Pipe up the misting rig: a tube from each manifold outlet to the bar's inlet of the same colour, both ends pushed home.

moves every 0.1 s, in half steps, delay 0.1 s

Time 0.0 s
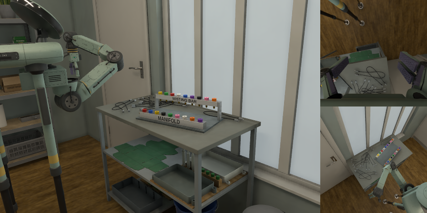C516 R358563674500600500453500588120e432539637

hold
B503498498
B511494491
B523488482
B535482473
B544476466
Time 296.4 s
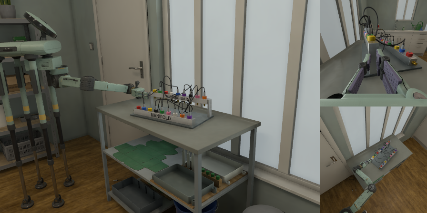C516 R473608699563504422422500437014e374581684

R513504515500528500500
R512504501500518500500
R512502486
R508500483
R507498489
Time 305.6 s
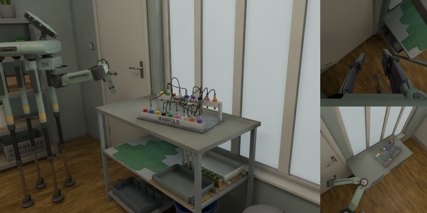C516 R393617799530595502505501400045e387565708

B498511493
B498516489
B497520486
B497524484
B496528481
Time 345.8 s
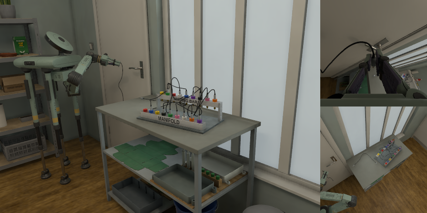C516 R403560821596527505524423441011e335578734

R483348529498498467500e502444535
R484366525498498475500e527460540
R487388519500500482500e530468538
R492418515500500490500e515470530
R494448509e501476521
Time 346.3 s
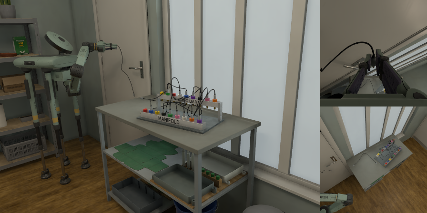C516 R399525828600504505507418443011e339565743

R497470505
R500486502
R500494500
hold
hold
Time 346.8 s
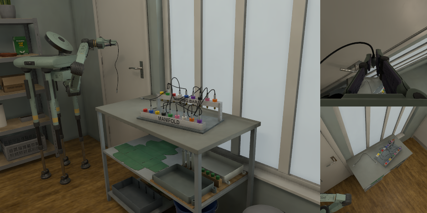C516 R398520829600504505506418443011e339561746

hold
R500498500
R500492500e500492500
R500480500e500480500
R500466500e500466500
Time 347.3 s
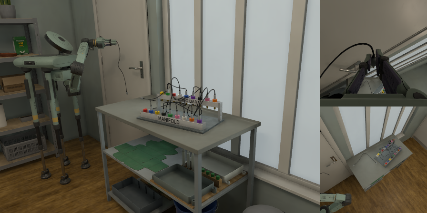C516 R398518829600504505506418443011e339561746

R500456500e500456502
R500446500e499450504
R500446500e499452504
R500454500e500456502
R500458500e500458500
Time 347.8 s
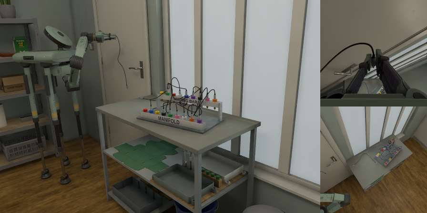C516 R398506829600504505506418443011e338550747

R500460500e500460500
R500460500e500460500
R500462500e500460500
R500460500e500458500
R500458500e500458500
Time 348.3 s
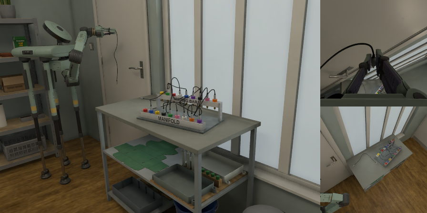C516 R398495829600504505506418443011e338539747

R500458500e500458500
R500466500e500462498
R500476500e501468496
R500488500e501482496
hold
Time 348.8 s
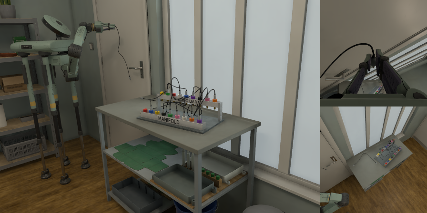C516 R398486829600503505506418443011e338528747

hold
hold
hold
hold
hold
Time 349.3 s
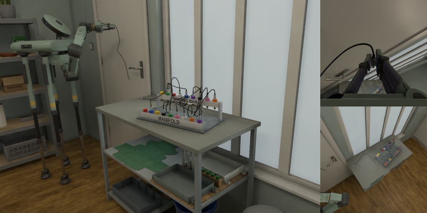C516 R398486829600504505506418443011e339528746

hold
hold
hold
hold
hold
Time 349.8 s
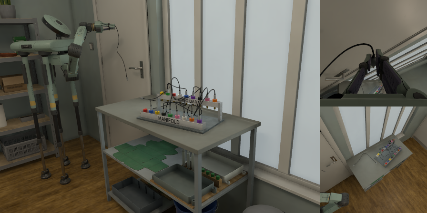C516 R398486829600504505506418443011e338528746

hold
hold
hold
hold
hold
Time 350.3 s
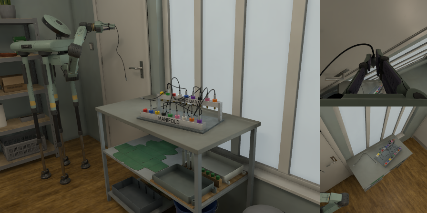C516 R398486829600504505506418443011e338528746

hold
hold
hold
hold
hold
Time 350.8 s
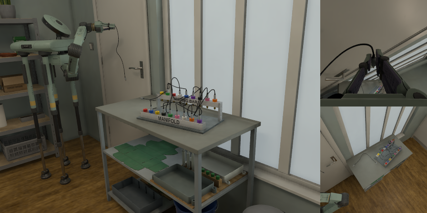C516 R398486829600504505506418443011e339528746

hold
hold
hold
hold
hold
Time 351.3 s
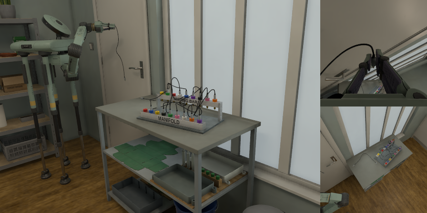C516 R398486829600504505506418443011e339528746

hold
hold
hold
hold
hold
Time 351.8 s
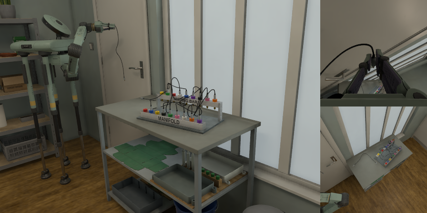C516 R398486829600504505506418443011e339528746

hold
hold
hold
hold
hold
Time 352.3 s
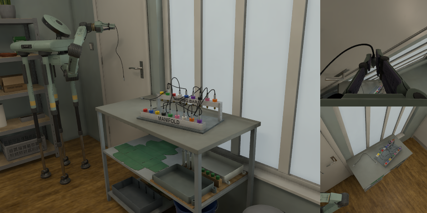C516 R398486829600504505506418443011e339528746

hold
hold
hold
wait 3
B500499500
B501494500
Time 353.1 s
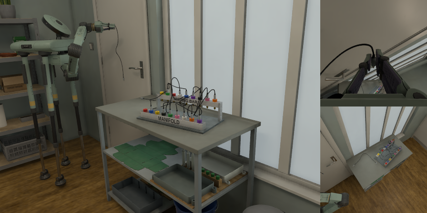C516 R398486829600504505506418443011e339528746

B501487500
B502478500
B503471500
B503466500
B503463500
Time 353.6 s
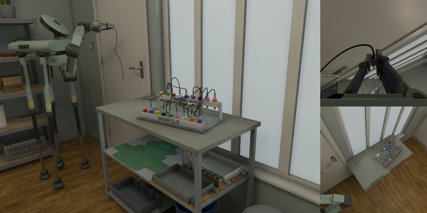C516 R396486821600503505506418443011e336528738

B503461500
B504462500
B504465500
B503470500
B502476500
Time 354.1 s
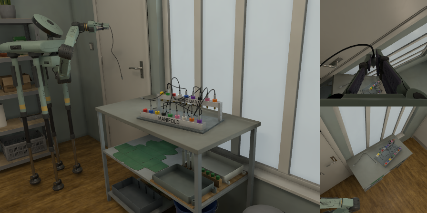C516 R390486801600504505506418443011e330528719

B501484500
B501492500
hold
B502498501
B504494503
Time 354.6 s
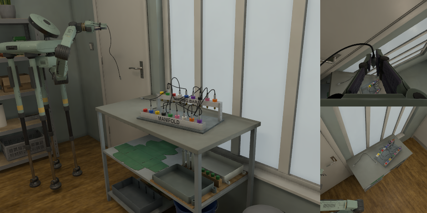C516 R388486794600504505506418443011e328528712

B506490505
B508487506
B511484507
B513481508
B514478509
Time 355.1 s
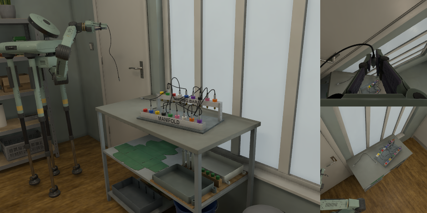C516 R389486791600504507507418443011e331528707

B515476510
B517473511
B519471512
B521468514
B523466515
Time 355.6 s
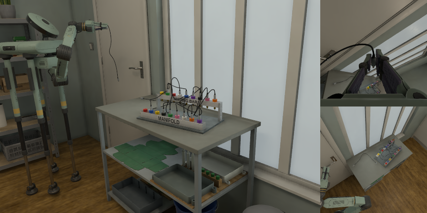C516 R392486781599504511509418443011e337528695

B524464516
B525463516
B526461517
B527460517
B528457519
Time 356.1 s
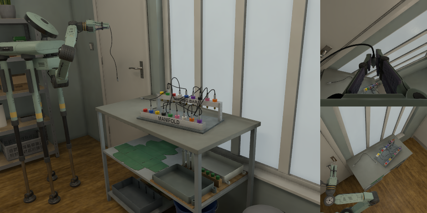C516 R398486767599504517512418444011e348528679

B528457519
B530455519
B530455519
B530455520
B530455520
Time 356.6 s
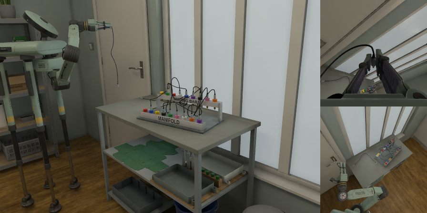C516 R406486751597504523516418445011e362528659

B531453520
B531453520
B531453520
B530456519
B530456520
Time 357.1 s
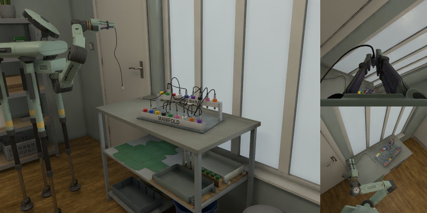C516 R415486734595504531520418446011e378528640

R500500498 B529457519
B528458518
B527459518
B526460517
B525462516
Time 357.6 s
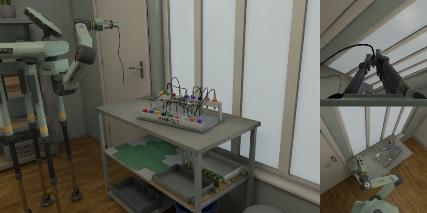C516 R425486719593504538524418448011e398528620

B524464516
B523466515
B521468514
B519470513
B517474511
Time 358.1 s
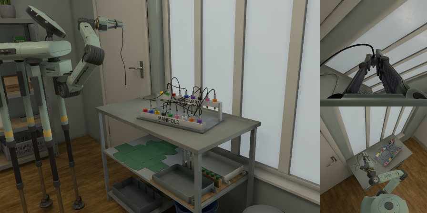C516 R434486708590504543527418449011e411528608

B516476510
B514479509
B513481508
B511484507
B508487506
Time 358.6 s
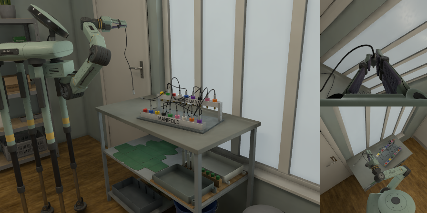C516 R439486701589504546529418450011e419528602

B506490504
B504493503
B502496502
hold
hold
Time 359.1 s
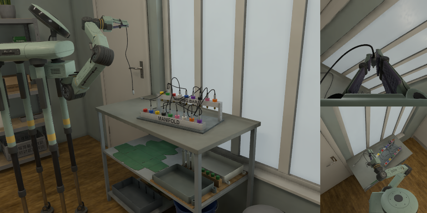C516 R442486698588504547530418451011e423528599

hold
hold
hold
hold
hold
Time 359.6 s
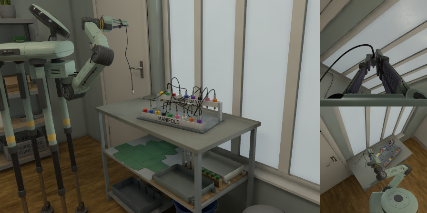C516 R442486699588504547530418451011e422528599

hold
hold
hold
hold
hold
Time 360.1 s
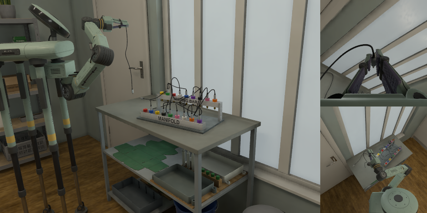C516 R442486699588504547530418451011e422528599

hold
hold
hold
hold
hold
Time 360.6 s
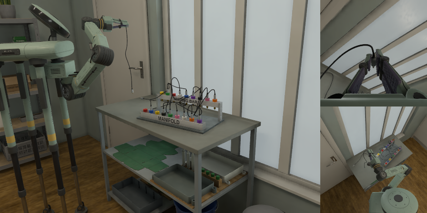C516 R442486699588504547530418451011e422528599

hold
hold
hold
hold
hold
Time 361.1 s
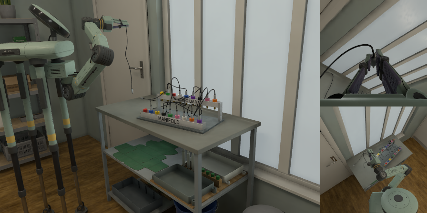C516 R442486699588504547530418451011e422528599

hold
hold
hold
hold
hold
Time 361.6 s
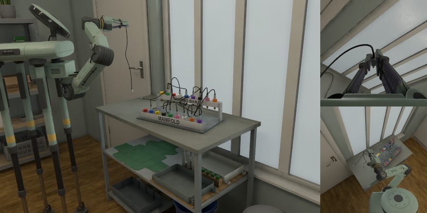C516 R442486699588504547530418451011e422528599

hold
hold
hold
hold
hold
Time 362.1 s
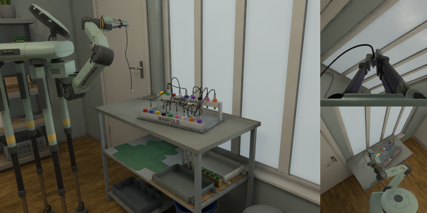C516 R442486699588504547530418451011e422528599

hold
hold
hold
hold
hold
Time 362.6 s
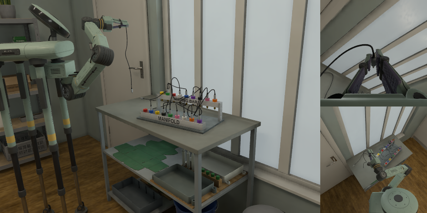C516 R442486699588504547530418451011e422528599

R512522495
R524546487500498500500
R538576479500492502500
R546596470497484505500
R543608457495478511500e533640440
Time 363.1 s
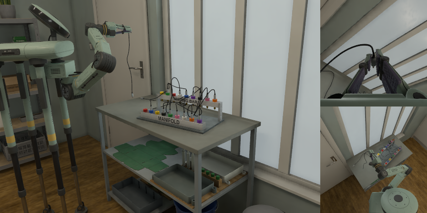C516 R447498695586504550532418452011e425536594

R539612444493474519500e521658439
R539604427490474524500e500654442
R541590415487476530500e485632453
R546580406484480533500
R549572403481486536500
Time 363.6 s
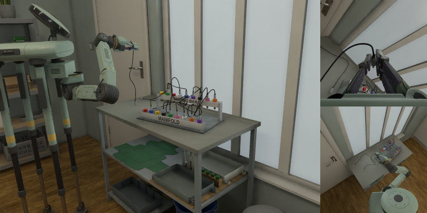C516 R459526675568528568559425471011e427580577

R550574399478492538500
R547580400480496538500
R542586412494500533500e473560483
R537590414509502529500e469594490
R535594418529502524500
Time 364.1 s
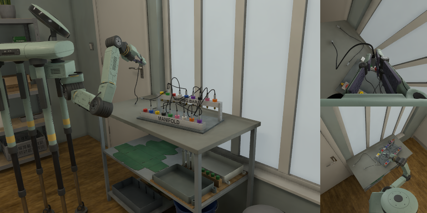C516 R470546652553551567580443480011e420591571

R532596419544500521500
R529594425553500517500
R528592429555500518500
R528592429555500518500
R530598429555500518500
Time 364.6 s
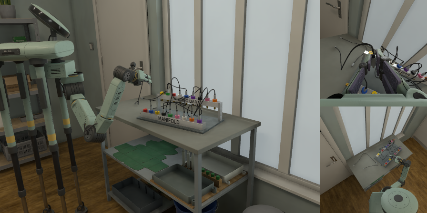C516 R478571631545526585588472462011e406629578

R531602433550502516500
R531602442542502514500
R530598454528500511500
R528584470517500506500
R522556493
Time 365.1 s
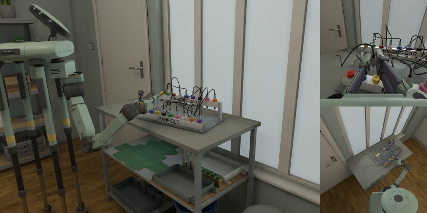C516 R486597616544497590590498456011e394652593

R516532512
R508512516
R504506509
R501502502
R501500502
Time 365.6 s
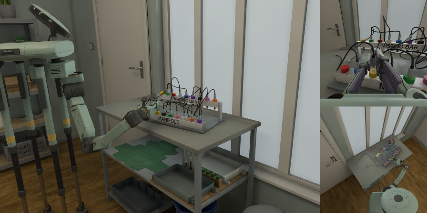C516 R489604617545496589589500455011e393654597

hold
hold
hold
R498506500
R498512500502500499500
R498514500
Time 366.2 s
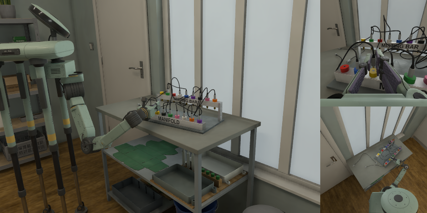C516 R489604617545496589589500455011e393654597

R500514500
R500514500
R500518500498500501500
R502522500497498503500
R502524500495498505500
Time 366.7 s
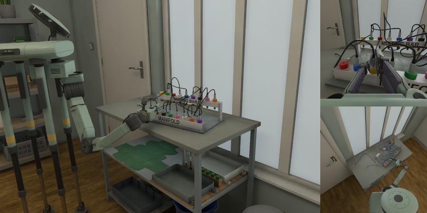C516 R489607617545495589589499455011e392656599

R504528501
R504528501495500505500
R504528501494500507500
hold
R502520500497500505500
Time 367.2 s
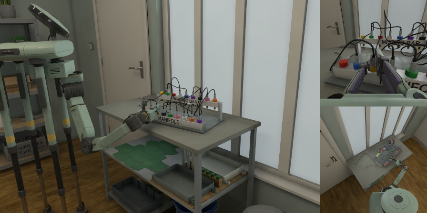C516 R489609617544496590590499456011e392656599

R500510500499500504500
R500502500500500502500
R498496500500500498500
hold
hold
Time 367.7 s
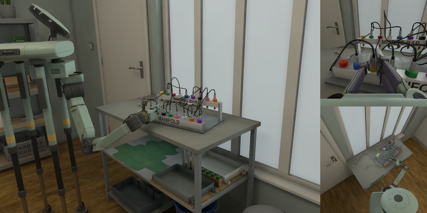C516 R489609617545496589589499455011e392656599

R500506500500498502500
R502516500497498503500
R502524500497500505500
R504528501
R502516500497500503500
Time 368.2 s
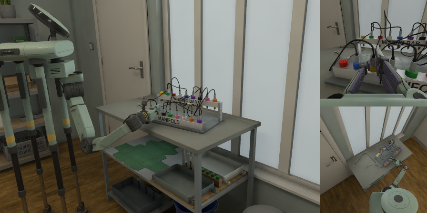C516 R489609617545496589590499455011e392656599

R500504500500500502513
R498502500
hold
R500498500500500500500
hold
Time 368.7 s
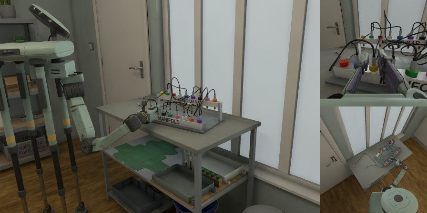C516 R488609617545495589590499455024e392656599

hold
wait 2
R489500477
R477492453
R473456442
R475418451499500504500
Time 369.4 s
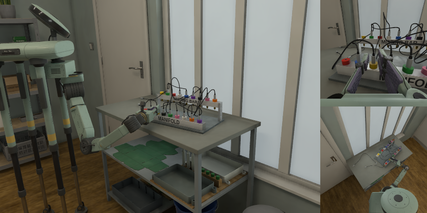C516 R485607611545495589589499455024e391654596

R483386475496502516500
R490376506490506531500
R490388541488514549500
R486408567487520561500
R482436590488526565500
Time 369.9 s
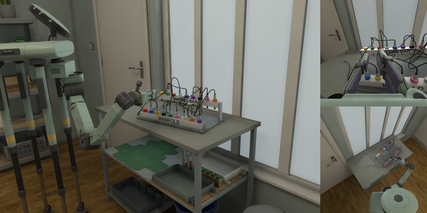C516 R482581610548511587585516451024e397641582

R477460603488530565500
R475480611490536567500
R474496607490540567500
R475512603492544566500
R473522602492548564500e563390497
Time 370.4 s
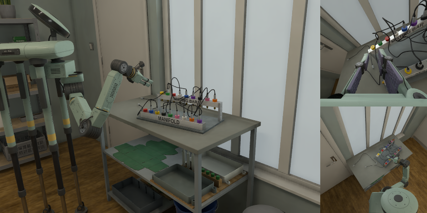C516 R476571636552551568546550427024e404616568

R474528599492550560500
R473532601492554560500
R471536600490558557500e566362535
R470540596489558553500e560364550
R471544594488560550500e563380571
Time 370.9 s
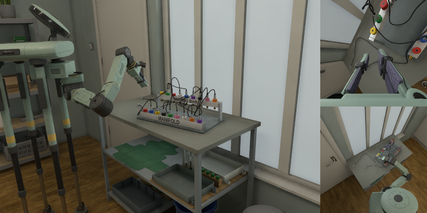C516 R469579664540583539477551417024e422584572

R470550598486562548500e559380589
R468554597485560544500e552400597
R465556601484560539500e558430617
R466560603485556535500
R466564603484552531500
